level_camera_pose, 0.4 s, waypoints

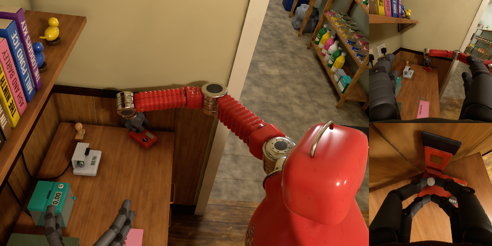R -98 989 968, 14 91 40, 94 1 -34, 9, tips 18 -11 147, 18 14 146, -18 6 146, -18 -5 146. L -121 571 311, -1 7 100, 98 -19 3, 126, tips 18 74 147, 18 -74 147, -18 -74 147, -18 74 147. Camera 1814, 8 70 71, 99 -11 0
R475747492514591540594501466009t500500500i500500500m500500500r500500500 L470643328499507600598481503126t500500500i500500500m500500500r500500500

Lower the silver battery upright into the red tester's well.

R476748492514591540594501466000t500503499i500495499m500496499r500504499
